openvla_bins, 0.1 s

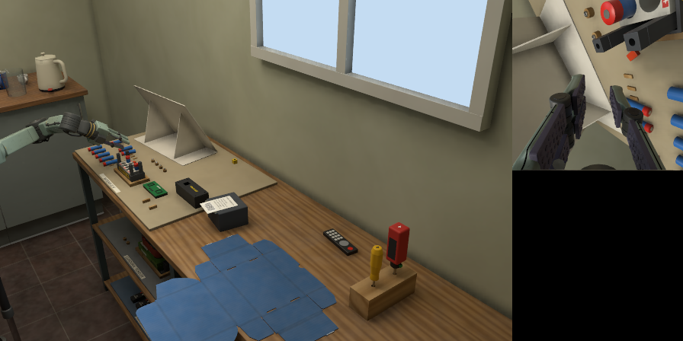R -574 -118 2172, 65 29 70, -64 71 30, 27. Base. Camera 980, -3 -89 -45

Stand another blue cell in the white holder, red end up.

125 127 135 102 110 118 58 128 128 128
